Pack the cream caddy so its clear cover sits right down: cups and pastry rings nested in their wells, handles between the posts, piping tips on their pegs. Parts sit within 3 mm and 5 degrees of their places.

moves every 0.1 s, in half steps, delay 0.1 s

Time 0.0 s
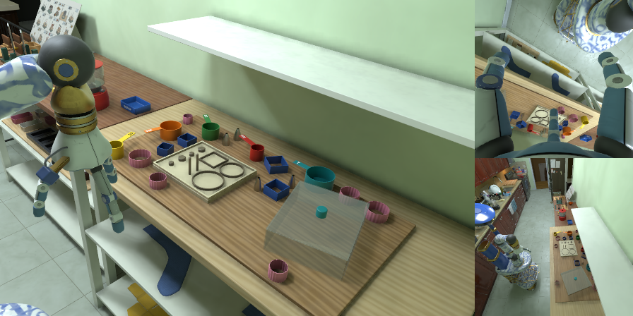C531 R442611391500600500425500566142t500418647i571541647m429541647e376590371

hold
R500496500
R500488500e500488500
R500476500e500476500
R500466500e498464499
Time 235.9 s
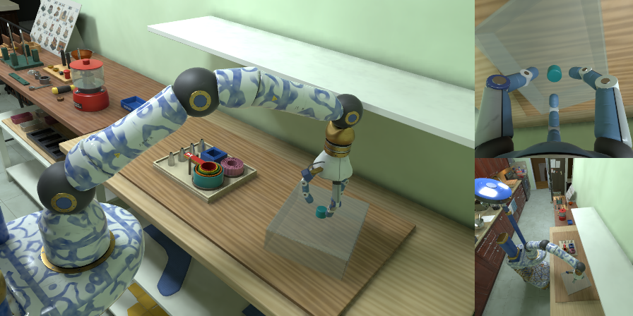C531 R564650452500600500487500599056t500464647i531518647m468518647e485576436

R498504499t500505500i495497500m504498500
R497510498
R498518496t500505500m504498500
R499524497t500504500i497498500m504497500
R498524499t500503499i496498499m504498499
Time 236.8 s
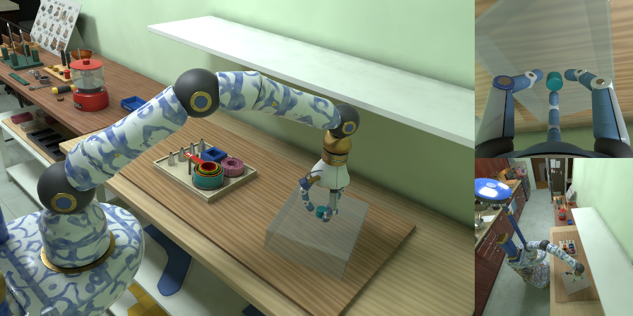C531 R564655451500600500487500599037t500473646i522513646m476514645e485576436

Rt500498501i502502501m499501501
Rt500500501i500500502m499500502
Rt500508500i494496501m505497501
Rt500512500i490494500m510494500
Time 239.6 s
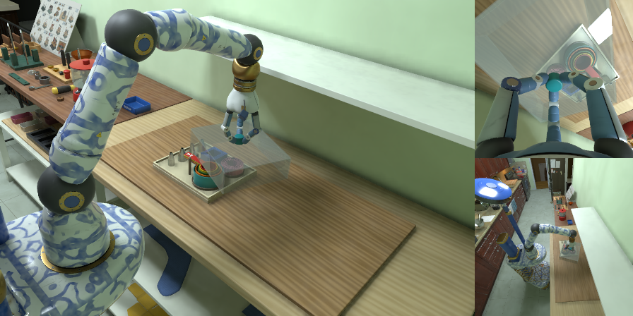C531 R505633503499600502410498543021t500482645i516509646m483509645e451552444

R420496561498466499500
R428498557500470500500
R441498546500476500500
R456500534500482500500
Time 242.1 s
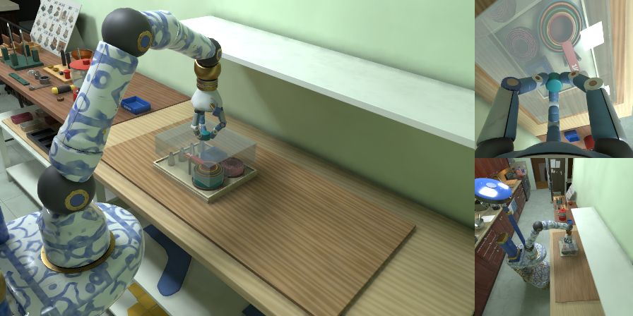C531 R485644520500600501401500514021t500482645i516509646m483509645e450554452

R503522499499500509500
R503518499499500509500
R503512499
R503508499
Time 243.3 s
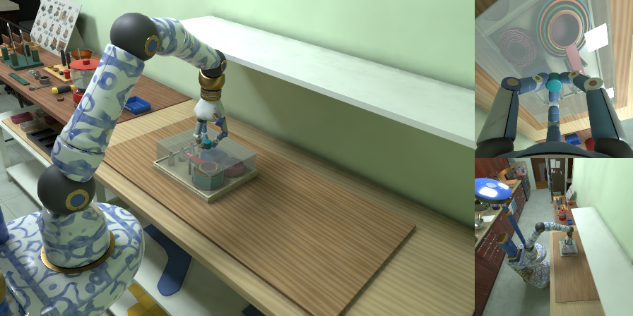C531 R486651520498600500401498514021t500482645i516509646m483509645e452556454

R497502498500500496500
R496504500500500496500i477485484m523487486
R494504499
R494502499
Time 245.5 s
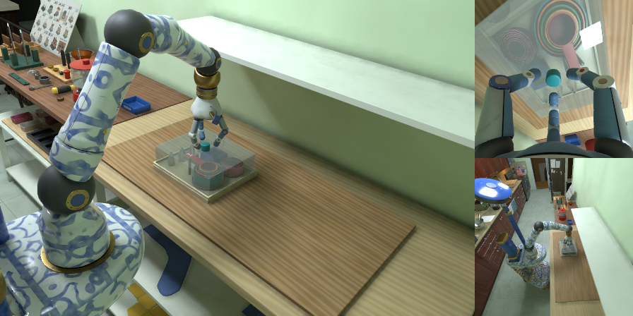C531 R484647519500600501401500514055t500464646i530517647m469517646e448553451

R455460451507500493500i502501500
R439458435510500492500
R433460426510500492500
R440466430507500493500
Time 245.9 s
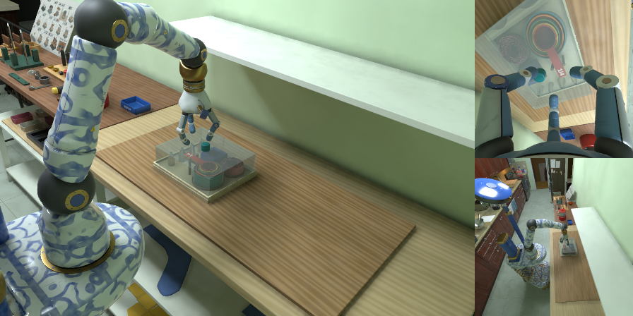C531 R473638507507599508401506514059t500462646i533519647m467519646e432545436

R450472444503500495500
R465482462501500498500
R477490476500500500500
R490496489
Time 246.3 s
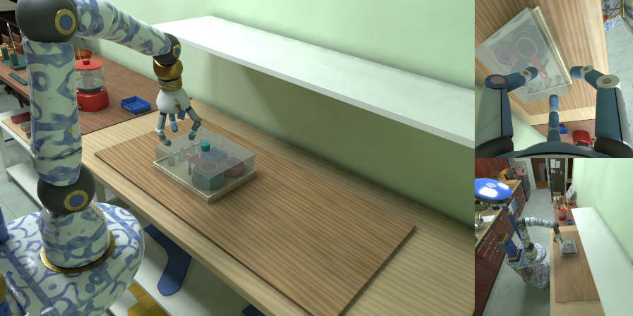C531 R465634498510599510401508515059t500462646i533519647m467519646e420542426

hold
hold
hold
hold
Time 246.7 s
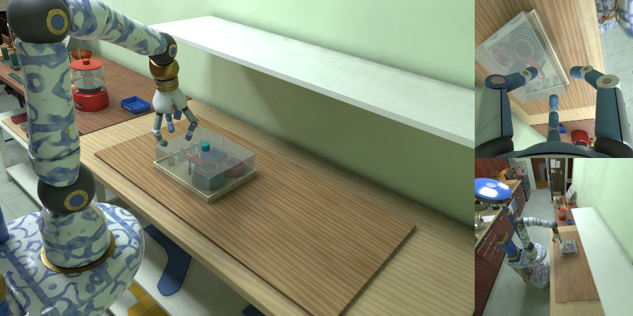C531 R464633497510599510401508515059t500462646i533519647m467519646e420542426

hold
hold
hold
hold
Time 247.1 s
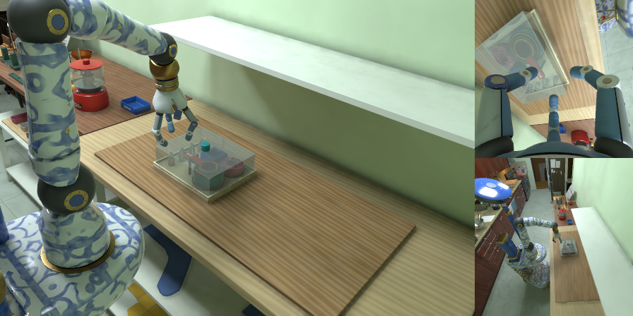C531 R464633497509599510401508515059t500462646i533519647m467519646e420542426

hold
hold
hold
hold
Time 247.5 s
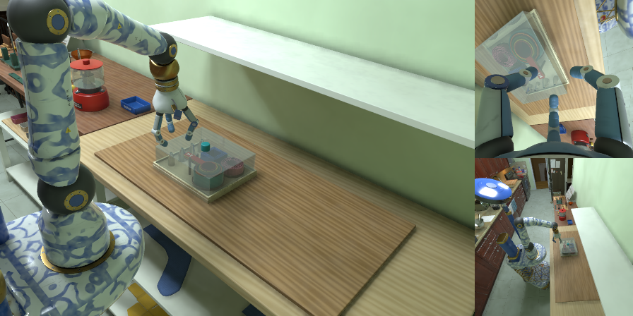C531 R464633497509599510401508515059t500462646i533519647m467519646e420542426

done
